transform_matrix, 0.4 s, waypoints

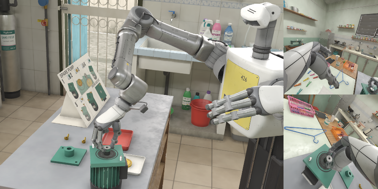R 629 8 176, -1 0 -100, 98 19 -1, 21, tips 15 31 134, 26 69 136, 7 69 136, -11 46 60. L 434 414 489, 53 -58 -62, -84 -43 -32, 104, tips 9 10 133, 25 -112 135, 7 -113 135, -11 -113 131. Base. Camera 855 1054 818, -29 -88 -38, -96 29 6
right matrix: -0.190 0.982 -0.008 0.629 0.982 0.190 0.003 0.008 0.004 -0.008 -1.000 0.176; gripper: 0.021; thumb: 0.015 0.031 0.134; index: 0.026 0.069 0.136; middle: 0.007 0.069 0.136; ring: -0.011 0.046 0.060
left matrix: 0.079 -0.845 0.530 0.434 -0.698 -0.426 -0.575 0.414 0.711 -0.324 -0.623 0.489; gripper: 0.104; thumb: 0.009 0.010 0.133; index: 0.025 -0.112 0.135; middle: 0.007 -0.113 0.135; ring: -0.011 -0.113 0.131
base: 0.000 0.000 0.000

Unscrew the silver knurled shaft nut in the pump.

right matrix: 0.605 0.796 -0.004 0.630 0.796 -0.605 -0.001 0.009 -0.003 -0.002 -1.000 0.177; gripper: 0.027; thumb: 0.014 0.028 0.134; index: 0.025 0.072 0.136; middle: 0.007 0.072 0.136; ring: -0.011 0.046 0.061
left matrix: 0.079 -0.844 0.530 0.434 -0.698 -0.426 -0.576 0.415 0.712 -0.324 -0.623 0.489
